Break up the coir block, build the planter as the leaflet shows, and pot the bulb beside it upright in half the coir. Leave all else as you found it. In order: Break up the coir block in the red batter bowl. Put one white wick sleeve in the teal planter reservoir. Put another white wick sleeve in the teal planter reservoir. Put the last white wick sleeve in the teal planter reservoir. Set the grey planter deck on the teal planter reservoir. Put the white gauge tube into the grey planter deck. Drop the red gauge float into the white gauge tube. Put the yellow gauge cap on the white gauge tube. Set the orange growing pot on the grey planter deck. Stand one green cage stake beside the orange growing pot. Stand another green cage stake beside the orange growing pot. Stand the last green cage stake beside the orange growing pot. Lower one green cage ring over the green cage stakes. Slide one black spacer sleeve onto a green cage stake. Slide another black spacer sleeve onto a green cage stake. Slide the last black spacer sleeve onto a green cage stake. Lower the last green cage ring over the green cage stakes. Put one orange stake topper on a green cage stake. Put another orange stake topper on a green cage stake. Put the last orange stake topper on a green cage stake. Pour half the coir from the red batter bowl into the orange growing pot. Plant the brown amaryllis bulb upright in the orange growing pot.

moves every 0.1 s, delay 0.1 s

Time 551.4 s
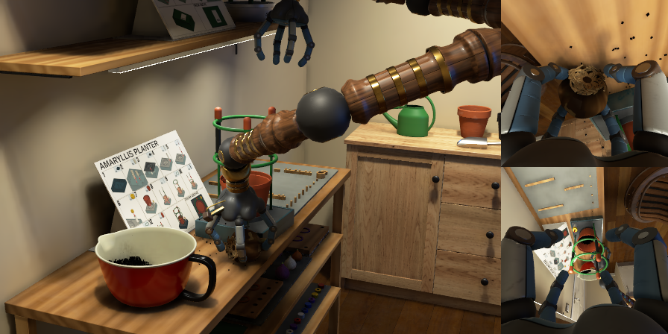C517 R525573777486597479522482404109t500435679i564500679m500564679r436500679e638527789 L496685669508598520400507505098t500560679i551500679m500442679r448500679e538573572

Lm499523494
hold
Lt500484496i477501492
L501498499i477502492
L501496499
L501493498
L499490498
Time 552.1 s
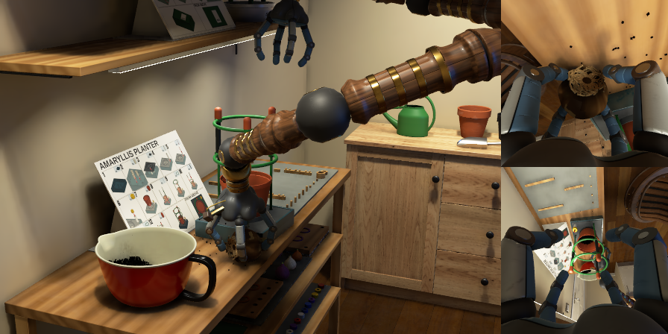C517 R525573777486597479522482404109t500435679i564500679m500564679r436500679e638527789 L496685670508598519400507505094t500558678i549499678m501444678r448500679e538573572

L497489497
L496487496
L496487496e497494503
L498492497e498496504
hold
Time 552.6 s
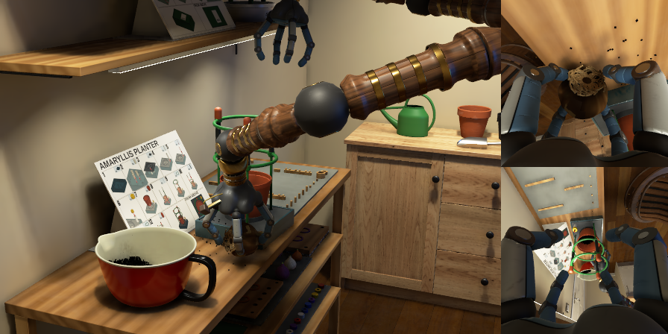C517 R525573777486597479522482404109t500435679i564500679m500564679r436500679e638527789 L494680668507598519400507505094t500558678i549499678m501444678r448500679e537570570

L501498499
Li477503492m498522494
hold
hold
hold
L501498498
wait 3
L494499495500504499500i477504492m497522494
L487499492500509499500
